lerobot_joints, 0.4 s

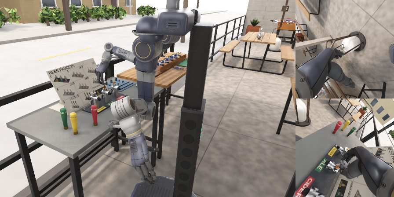R joints 30 42 -31 69 58 -99 -76, 520 -194 159, 0 0 -100, 11 99 0, 23, tips 15 28 124, 24 66 126, 6 66 125, -10 42 56, -22 42 51. L joints -3 2 94 114 -32 -99 -28, -28 462 138, -58 -43 -69, 5 -87 49, 96, tips 15 12 123, 21 -106 124, 4 -106 125, -13 -107 122, -28 -104 102. Torso joints 736. Base. Camera -182 1053 682, 27 -87 -42, -95 -30 3
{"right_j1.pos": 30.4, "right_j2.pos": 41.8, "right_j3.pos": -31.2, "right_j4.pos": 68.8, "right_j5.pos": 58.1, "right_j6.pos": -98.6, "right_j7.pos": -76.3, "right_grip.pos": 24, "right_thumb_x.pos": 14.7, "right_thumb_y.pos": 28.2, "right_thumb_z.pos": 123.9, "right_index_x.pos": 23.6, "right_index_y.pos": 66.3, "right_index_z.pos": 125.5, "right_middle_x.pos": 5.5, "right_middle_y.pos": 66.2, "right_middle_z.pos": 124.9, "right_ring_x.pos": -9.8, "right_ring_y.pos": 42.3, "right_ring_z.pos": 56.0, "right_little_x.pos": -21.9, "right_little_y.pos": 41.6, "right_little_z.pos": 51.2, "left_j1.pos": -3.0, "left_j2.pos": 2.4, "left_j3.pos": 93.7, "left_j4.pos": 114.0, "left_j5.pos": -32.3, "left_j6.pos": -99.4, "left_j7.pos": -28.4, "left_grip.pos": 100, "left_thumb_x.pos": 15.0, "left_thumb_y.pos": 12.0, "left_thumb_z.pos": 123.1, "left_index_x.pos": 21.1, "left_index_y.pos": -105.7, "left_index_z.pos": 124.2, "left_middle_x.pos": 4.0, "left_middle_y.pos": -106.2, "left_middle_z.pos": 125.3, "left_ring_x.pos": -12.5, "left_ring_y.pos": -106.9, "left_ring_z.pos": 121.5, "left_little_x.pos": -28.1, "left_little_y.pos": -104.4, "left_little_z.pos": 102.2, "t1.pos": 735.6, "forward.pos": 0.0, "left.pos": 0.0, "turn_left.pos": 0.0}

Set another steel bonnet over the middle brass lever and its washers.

{"right_j1.pos": 30.6, "right_j2.pos": 40.8, "right_j3.pos": -31.4, "right_j4.pos": 68.0, "right_j5.pos": 57.6, "right_j6.pos": -97.6, "right_j7.pos": -77.6, "right_grip.pos": 9, "right_thumb_x.pos": 17.7, "right_thumb_y.pos": 54.5, "right_thumb_z.pos": 114.4, "right_index_x.pos": 21.6, "right_index_y.pos": 52.0, "right_index_z.pos": 121.3, "right_middle_x.pos": 5.7, "right_middle_y.pos": 53.9, "right_middle_z.pos": 120.0, "right_ring_x.pos": -9.9, "right_ring_y.pos": 42.1, "right_ring_z.pos": 56.1, "right_little_x.pos": -21.2, "right_little_y.pos": 40.8, "right_little_z.pos": 51.9, "left_j1.pos": -3.0, "left_j2.pos": 2.4, "left_j3.pos": 93.7, "left_j4.pos": 114.0, "left_j5.pos": -32.3, "left_j6.pos": -99.4, "left_j7.pos": -28.4, "left_grip.pos": 100, "left_thumb_x.pos": 15.0, "left_thumb_y.pos": 12.0, "left_thumb_z.pos": 123.1, "left_index_x.pos": 21.1, "left_index_y.pos": -105.7, "left_index_z.pos": 124.2, "left_middle_x.pos": 4.0, "left_middle_y.pos": -106.2, "left_middle_z.pos": 125.3, "left_ring_x.pos": -12.5, "left_ring_y.pos": -106.9, "left_ring_z.pos": 121.5, "left_little_x.pos": -28.2, "left_little_y.pos": -104.4, "left_little_z.pos": 102.2, "t1.pos": 735.6, "forward.pos": 0.0, "left.pos": 0.0, "turn_left.pos": 0.0}
